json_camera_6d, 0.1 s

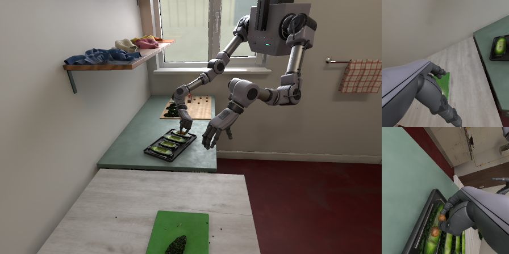R -48 27 1277, -31 95 8, 75 30 -59, 6, tips 15 31 125, 22 61 126, 5 44 67, -12 41 59, -27 39 54. L 110 53 812, 3 88 47, 93 -20 31, 96, tips 15 12 123, 26 -105 124, 5 -106 125, -16 -106 122, -40 -102 103. Base. Camera 674, -3 -88 -47
{"right": {"position": [-0.048, 0.027, 1.277], "rotation": [0.584, 0.119, 0.803, 0.750, 0.298, -0.590], "gripper": 0.006, "thumb": [0.015, 0.031, 0.125], "index": [0.022, 0.061, 0.126], "middle": [0.005, 0.044, 0.067], "ring": [-0.012, 0.041, 0.059], "little": [-0.027, 0.039, 0.054]}, "left": {"position": [0.110, 0.053, 0.812], "rotation": [-0.370, -0.432, 0.822, 0.929, -0.196, 0.315], "gripper": 0.096, "thumb": [0.015, 0.012, 0.123], "index": [0.026, -0.105, 0.124], "middle": [0.005, -0.106, 0.125], "ring": [-0.016, -0.106, 0.122], "little": [-0.040, -0.102, 0.103]}, "base": [0.000, 0.000, 0.000]}

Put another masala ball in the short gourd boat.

{"right": {"position": [-0.048, 0.027, 1.277], "rotation": [0.584, 0.118, 0.803, 0.750, 0.298, -0.590], "gripper": 0.006, "thumb": [0.015, 0.030, 0.125], "index": [0.022, 0.062, 0.126], "middle": [0.005, 0.044, 0.066], "ring": [-0.012, 0.041, 0.059], "little": [-0.028, 0.039, 0.054]}, "left": {"position": [0.110, 0.053, 0.812], "rotation": [-0.370, -0.432, 0.823, 0.929, -0.196, 0.315], "gripper": 0.096, "thumb": [0.015, 0.012, 0.123], "index": [0.026, -0.105, 0.124], "middle": [0.005, -0.106, 0.125], "ring": [-0.016, -0.106, 0.122], "little": [-0.040, -0.102, 0.103]}, "base": [0.000, 0.000, 0.000]}
